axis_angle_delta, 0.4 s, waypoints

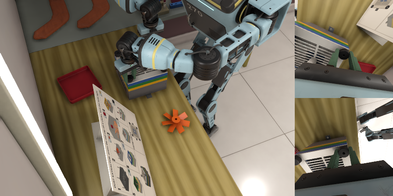R 326 -113 142, 0 0 -100, -95 31 0, 30. L 532 -14 142, 1 0 -100, 99 -11 1, 30. Base. Camera 1068 719 1240, -39 -44 -81, -76 65 0

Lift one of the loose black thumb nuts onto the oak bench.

right position: 0.0 -0.1 0.4; rotation: -0.03 -0.03 1.00 11.5; gripper: 0.0
left position: 0.0 0.0 0.4; rotation: -0.03 0.03 1.00 11.5; gripper: 0.0
base: 0.0 0.0 0.0
